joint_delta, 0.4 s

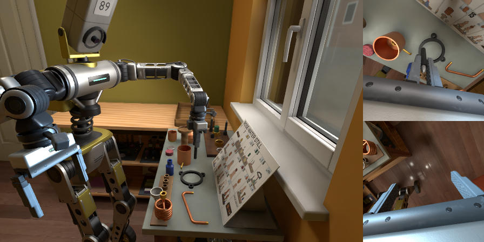R joints 136 102 -124 128 -95 94 -152, 324 -400 262, 20 0 -98, 0 -100 0, 110. L joints 92 31 -107 88 93 -74 93, 486 139 156, 0 -1 -100, 60 -80 0, 13. Torso joints 465. Base. Camera 695 -657 579, -31 88 -36, 94 34 2

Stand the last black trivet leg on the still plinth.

R500500500500499500500500 L500586494421518497361487
